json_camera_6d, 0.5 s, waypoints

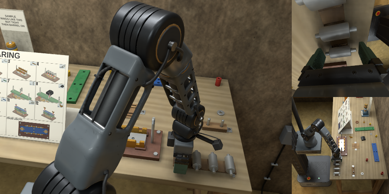R 111 193 827, -3 80 60, -13 59 -80, 94. Base. Camera 1522, 3 -80 -60
{"arm": {"position": [0.111, 0.193, 0.827], "rotation": [0.990, 0.107, -0.088, -0.135, 0.590, -0.796], "gripper": 0.094}, "base": [0.000, 0.000, 0.000]}

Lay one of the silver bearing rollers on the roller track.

{"arm": {"position": [0.111, 0.195, 0.828], "rotation": [0.990, 0.102, -0.093, -0.136, 0.596, -0.791], "gripper": 0.070}, "base": [0.000, 0.000, 0.000]}
